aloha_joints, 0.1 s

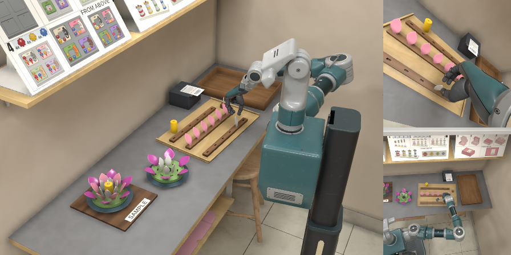R joints 71 118 -85 113 86 -47 14, 313 -530 87, -13 4 -99, 95 -27 -14, 15, tips 15 31 124, 23 62 125, 6 62 125, -10 40 66, -21 39 59. Torso joints 649. Base. Camera -10 1113 1125, 25 -79 -56, -95 -30 0
[1.241, 2.057, -1.491, 1.976, 1.504, -0.818, 0.253, 0.16, 0.015, 0.031, 0.124, 0.023, 0.062, 0.125, 0.006, 0.062, 0.125, -0.010, 0.040, 0.066, -0.021, 0.039, 0.059, 0.649, 0.000, 0.000, 0.000]

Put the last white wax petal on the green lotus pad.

[1.236, 2.052, -1.510, 1.973, 1.493, -0.795, 0.257, 0.16, 0.015, 0.032, 0.124, 0.023, 0.062, 0.125, 0.006, 0.062, 0.125, -0.010, 0.040, 0.065, -0.021, 0.039, 0.059, 0.649, 0.000, 0.000, 0.000]
